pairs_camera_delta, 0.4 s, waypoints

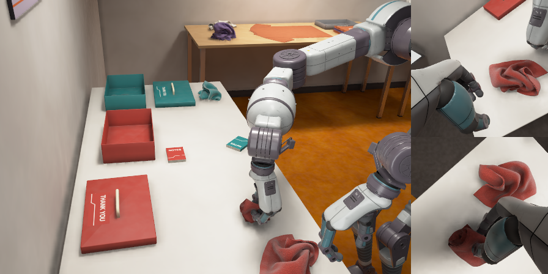R 160 213 1169, -22 44 87, 27 88 -38, 9, tips 23 44 153, 30 73 154, 6 73 154. L 326 249 871, 23 84 50, 96 -29 5, 41, tips 22 -27 153, 29 -89 155, 6 -89 154. Base. Camera 789, 2 -88 -47

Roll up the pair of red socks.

R: position x=+2 y=+7 z=-5 rotation rx=-1.0 ry=+1.2 rz=+0.7 grip=-8 thumb thumb_x=+0 thumb_y=+11 thumb_z=-3 index index_x=+0 index_y=-8 index_z=-2 middle middle_x=+0 middle_y=-3 middle_z=-1 | L: position x=+0 y=+0 z=+0 rotation rx=+0.0 ry=+0.5 rz=+0.2 grip=+1 thumb thumb_x=+0 thumb_y=+0 thumb_z=+0 index index_x=+0 index_y=+0 index_z=+0 middle middle_x=+0 middle_y=-1 middle_z=+0 | base forward=+0 left=+0 turn_left=+0.0
